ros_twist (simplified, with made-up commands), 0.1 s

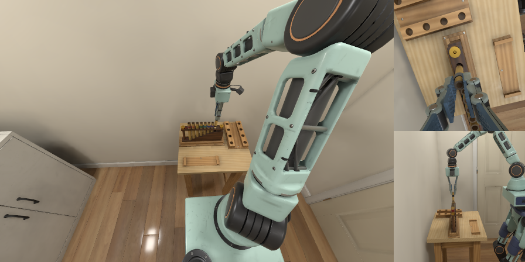R 501 -12 256, 1 -1 -100, -100 3 -1, 14. Base. Camera -5 131 761, 62 -4 -78, -6 -100 0

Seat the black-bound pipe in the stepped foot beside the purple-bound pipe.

twist: {linear: {x: -0.002, y: -0.005, z: -0.063}, angular: {x: 0.00, y: 0.00, z: 0.00}}
gripper: {position: 0.008}
cmd_vel: {linear: {x: 0.000, y: 0.000}, angular: {z: 0.00}}
